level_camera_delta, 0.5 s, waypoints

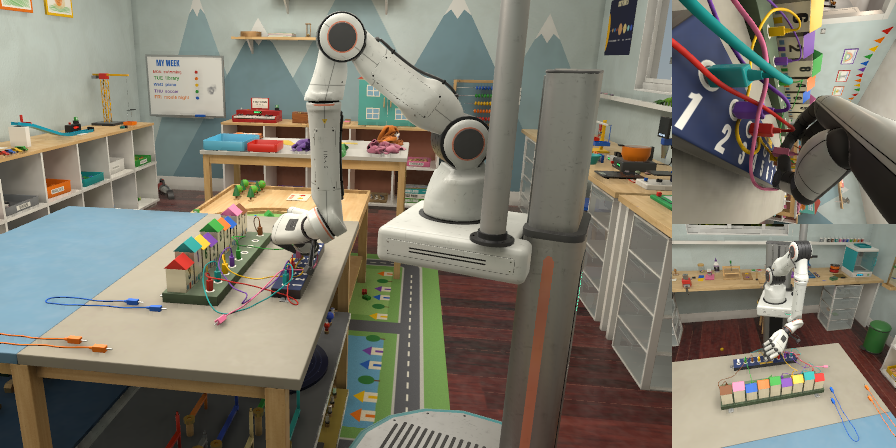R -91 523 1518, 21 62 76, -91 -15 38, 0, tips 23 53 154, 26 80 156, 9 64 89, -14 60 80, -31 59 73. Base. Camera 1338, 0 28 96, 100 -2 0

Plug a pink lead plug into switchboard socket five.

R501500499500500500501t505527483i507472482m500500500r500500500l501500500 B500500500
